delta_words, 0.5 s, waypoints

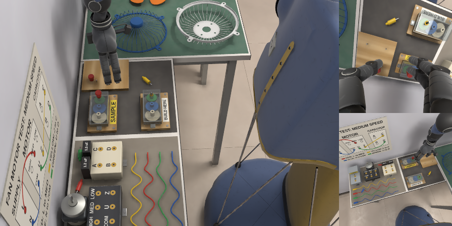R -188 987 953, 3 100 -6, 26 -7 -96, 65, tips 0 -45 176, 15 43 178, -15 43 178. Base. Camera 1093, 0 79 62, 100 0 0

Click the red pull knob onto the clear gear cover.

R left 72 down 23 away 47 cw 33 open 1t500500500i500501500m500500500 B500500500
